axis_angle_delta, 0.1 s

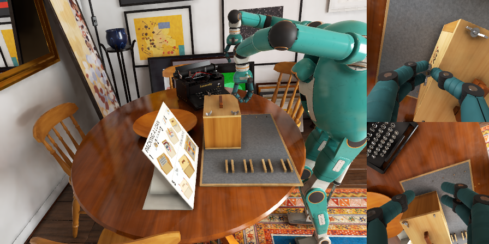R 440 -291 337, 0 -1 -100, -96 27 -1, 40, tips 0 -29 145, 12 28 146, -12 28 147. L 426 48 231, -4 -3 -100, 96 28 -5, 4, tips 0 13 145, 12 -6 146, -12 -10 147. Base. Camera 567 1273 736, 12 -89 -44, -99 -8 -9

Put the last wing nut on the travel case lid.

right position: 0.0 0.0 0.0; rotation: 0.99 0.15 0.07 0.1; gripper: 4.0; thumb: 0.0 0.0 0.0; index: 0.0 0.0 0.0; middle: 0.0 0.0 0.0
left position: 1.8 -5.9 0.9; rotation: -0.57 -0.82 0.00 0.3; gripper: 0.0; thumb: 0.0 -0.7 -0.3; index: 0.0 0.4 -0.2; middle: 0.0 0.7 -0.3
base: 0.0 0.0 0.0
